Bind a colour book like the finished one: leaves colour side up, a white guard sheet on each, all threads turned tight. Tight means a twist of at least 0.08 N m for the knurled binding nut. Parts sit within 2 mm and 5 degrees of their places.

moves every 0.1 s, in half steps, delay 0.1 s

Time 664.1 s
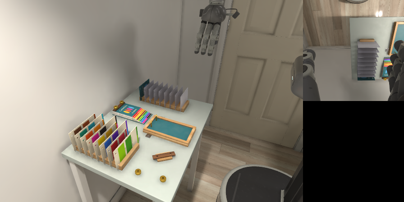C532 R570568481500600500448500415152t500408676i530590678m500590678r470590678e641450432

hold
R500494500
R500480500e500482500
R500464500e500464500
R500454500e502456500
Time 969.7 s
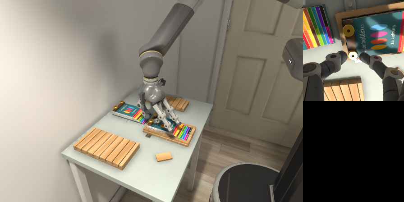C532 R500632426500600500584500446024t500475676i530622659m500523678r470624657e565490441

R500500500500466500500
hold
hold
R500504500t500504500i500502498m500495500
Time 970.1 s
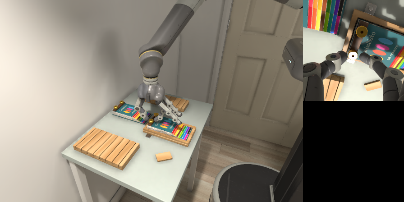C532 R500632426500600500598500479024t500475676i530622659m500523678r470624657e566491444

R500508500500502500500
Rt500504500m500495500
R502502500500510500500t500499500m500499500
R502500500500548500500t500502499i500502498m500495498r500498502
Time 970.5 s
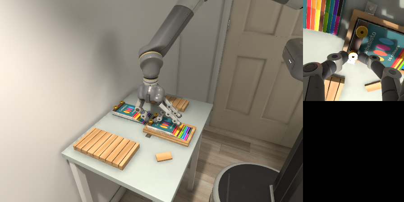C532 R500633426500600500597500477018t500478676i530621660m500519678r470624657e565492444

R500500500500590500500t500506498i500498501m500490496r500493506
R500500498500608500500t500509497i500494505m500488495
R500500500500610500500i500493506r500492506
R500500500500612500500i500494504m500488496r500492506
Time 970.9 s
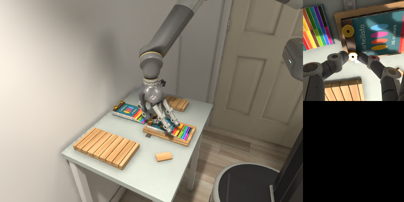C532 R500633426500600500562500421016t500478675i530615665m500517677r470619662e565490437

R498498500500612500500i500495504r500492506
R498498500500612500500i500495503r500492505
R500500500500612500500i500494504r500492505
R500500500500610500500r500492505
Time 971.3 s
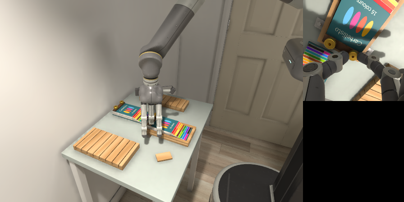C532 R500633426500600500480500402015t500479675i530609670m500517678r470609669e564489428

R500500500500610500500i500495503r500492505e498500450
R500500502500612500500i500497501r500493504
R500500502500612500500
R500500502500610498500i500498501
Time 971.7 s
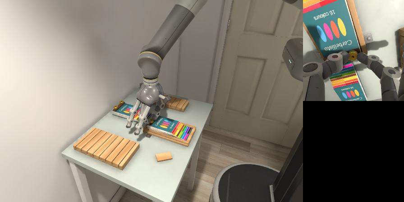C532 R499633426500600500413500452015t500479675i530603673m500517678r470600674e564489418

R500500502500610498500i500495502r500498501
R502500500502610500500
R502498500502612500500
R502500500500612500500i500496502r500498500
